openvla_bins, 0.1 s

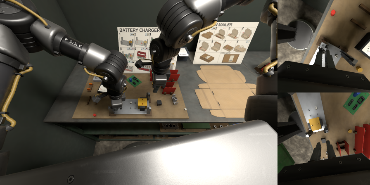R 82 -21 474, 0 57 82, 0 -82 57, 19. L -127 83 531, -17 61 78, -26 -79 56, 10. Base. Head -11 55. Camera 544, 0 -57 -82

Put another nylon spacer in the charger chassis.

128 128 128 128 128 128 43 128 130 130 128 128 128 0 128 128 128 128 128
